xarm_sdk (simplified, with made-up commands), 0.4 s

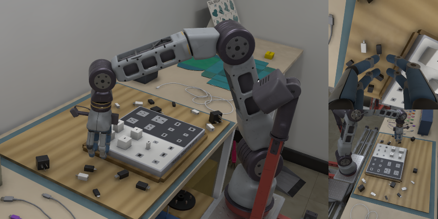R 736 327 83, 0 -1 -100, 40 -92 1, 14, tips 18 -15 147, 18 15 147, -18 15 147, -18 -15 147. Base. Camera 109 1213 789, 39 -81 -45, -87 -48 11
arm.set_servo_cartesian([736.3, 326.6, 82.6, 179.4, 0.4, 23.6])
arm.set_gripper_position(96)
arm.move_thumb(18.3, -15.4, 146.8)
arm.move_index(18.4, 14.9, 146.7)
arm.move_middle(-18.4, 14.7, 146.6)
arm.move_ring(-18.4, -15.1, 146.7)
base.move(0.0, 0.0, 0.0)

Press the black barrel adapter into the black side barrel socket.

arm.set_servo_cartesian([748.8, 344.1, 61.9, 179.9, 0.3, 26.1])
arm.set_gripper_position(188)
arm.move_thumb(18.3, -22.2, 146.5)
arm.move_index(18.4, 21.6, 146.4)
arm.move_middle(-18.4, 21.6, 146.1)
arm.move_ring(-18.4, -21.7, 146.2)
base.move(0.1, -0.2, 0.0)
